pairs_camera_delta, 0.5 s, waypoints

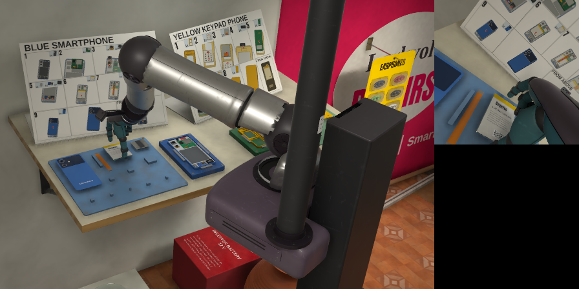R -292 4 1871, -8 84 53, -53 -49 70, 59, tips 15 -3 125, 15 96 125, 7 44 74, -10 40 66, -21 40 59. Base. Camera 1042, 7 -85 -53

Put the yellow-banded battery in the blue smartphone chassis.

position x=-1 y=+10 z=+6 rotation rx=+0.0 ry=+0.0 rz=+0.1 grip=-1 thumb thumb_x=+0 thumb_y=+3 thumb_z=+0 index index_x=+0 index_y=-3 index_z=+0 middle middle_x=+0 middle_y=+0 middle_z=+0 ring ring_x=+0 ring_y=+0 ring_z=+0 little little_x=+0 little_y=+0 little_z=+0
